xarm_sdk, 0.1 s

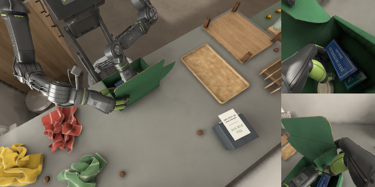R 548 -84 177, -14 75 -64, 98 17 -2, 35, tips 13 21 125, 24 73 126, 6 68 125, -10 40 66, -21 39 59. L 476 -7 18, 3 14 -99, -100 8 -2, 45, tips 15 -17 124, 24 -76 125, 6 -78 125, -10 -40 66, -22 -39 60. Base. Camera 807 -129 741, -36 17 -92, 56 83 -6
right.set_servo_cartesian([547.8, -84.5, 177.4, -178.7, -50.1, 98.9])
right.set_gripper_position(306)
right.move_thumb(12.9, 20.9, 124.7)
right.move_index(23.7, 72.5, 125.7)
right.move_middle(6.3, 68.4, 125.4)
right.move_ring(-9.8, 40.0, 66.0)
right.move_little(-21.3, 39.1, 59.4)
left.set_servo_cartesian([476.2, -7.4, 18.3, -178.8, 7.9, -94.4])
left.set_gripper_position(395)
left.move_thumb(14.5, -17.0, 124.2)
left.move_index(23.5, -75.7, 125.4)
left.move_middle(6.3, -77.5, 125.5)
left.move_ring(-9.9, -40.2, 66.4)
left.move_little(-21.5, -39.2, 60.0)
base.move(0.0, 0.0, 0.0)

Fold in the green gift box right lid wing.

right.set_servo_cartesian([554.2, -78.4, 175.8, -178.5, -50.1, 98.7])
right.set_gripper_position(320)
right.move_thumb(14.8, 17.8, 124.7)
right.move_index(23.7, 74.4, 125.7)
right.move_middle(6.3, 63.8, 125.4)
right.move_ring(-10.2, 40.0, 66.2)
right.move_little(-20.6, 39.1, 59.4)
left.set_servo_cartesian([473.1, -6.0, 6.7, -180.1, 8.4, -94.7])
left.set_gripper_position(483)
left.move_thumb(16.4, -12.5, 124.9)
left.move_index(26.5, -86.7, 126.4)
left.move_middle(6.2, -78.2, 124.7)
left.move_ring(-9.9, -40.2, 65.9)
left.move_little(-21.3, -39.3, 60.1)
base.move(0.3, 0.2, 0.0)
